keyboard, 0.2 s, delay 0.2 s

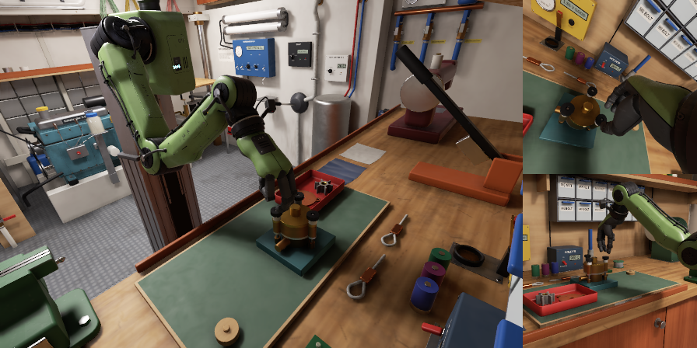R 11 297 429, 0 100 0, 54 0 -84, 29, tips 15 25 125, 23 68 125, 7 69 125, -10 40 66. Camera 1347, -3 48 88, 100 6 0

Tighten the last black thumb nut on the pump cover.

> f2 w1 k3 q5 j2 x1
